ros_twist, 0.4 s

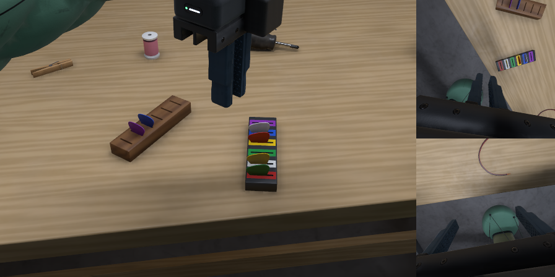R 638 71 218, 0 0 -100, 0 -100 0, 110. L 677 432 176, 2 3 -100, 67 -74 -1, 13. Camera 250 529 463, 77 -13 -63, -19 -98 -3

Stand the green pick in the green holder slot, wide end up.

right_twist: {linear: {x: 0.000, y: 0.000, z: 0.000}, angular: {x: 0.00, y: 0.00, z: 0.00}}
right_gripper: {position: 0.110}
left_twist: {linear: {x: 0.066, y: -0.083, z: -0.131}, angular: {x: 0.03, y: -0.04, z: 0.71}}
left_gripper: {position: 0.013}
